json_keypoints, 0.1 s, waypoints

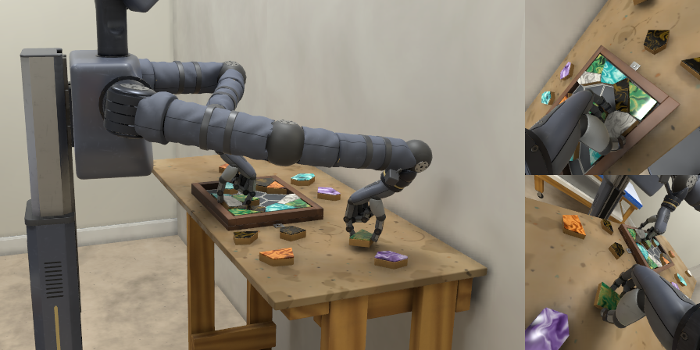R 582 -294 32, 0 0 -100, -74 67 0, 23, tips 15 19 124, 15 72 125, 6 43 69, -9 40 61, -21 40 55. L 340 -10 38, -27 6 -96, -96 6 27, 31, tips 15 -14 124, 15 -77 126, 6 -44 64, -10 -42 57, -22 -41 52. Base. Camera -54 -1759 623, 25 93 -28, 97 -26 1
{"right": {"points": [582.1, -293.2, 151.9, 598.1, -308.4, 32.0, 566.0, -279.0, 31.9], "thumb": [15.2, 19.2, 124.4], "index": [14.9, 71.9, 125.4], "middle": [6.4, 43.4, 68.8], "ring": [-9.5, 40.0, 61.0], "little": [-20.9, 39.7, 55.3]}, "left": {"points": [372.1, -16.6, 153.7, 315.5, -8.5, 45.1, 364.9, -11.4, 31.3], "thumb": [15.3, -14.1, 124.3], "index": [14.8, -76.8, 125.6], "middle": [6.3, -44.2, 64.5], "ring": [-10.2, -42.0, 57.5], "little": [-21.6, -41.1, 52.2]}, "base": [0.0, 0.0, 0.000]}

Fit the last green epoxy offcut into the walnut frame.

{"right": {"points": [564.2, -240.3, 198.5, 570.7, -247.8, 78.0, 550.5, -226.3, 79.2], "thumb": [15.2, 26.6, 123.5], "index": [16.1, 65.7, 123.9], "middle": [6.4, 44.0, 65.3], "ring": [-9.5, 40.0, 58.7], "little": [-20.9, 40.2, 53.0]}, "left": {"points": [371.6, -15.6, 169.7, 313.5, -7.1, 61.3, 367.9, -10.2, 46.6], "thumb": [15.3, -10.1, 124.2], "index": [14.9, -81.2, 125.5], "middle": [6.3, -44.2, 64.4], "ring": [-9.5, -40.9, 57.9], "little": [-21.3, -41.1, 52.1]}, "base": [-0.1, 0.0, 0.000]}
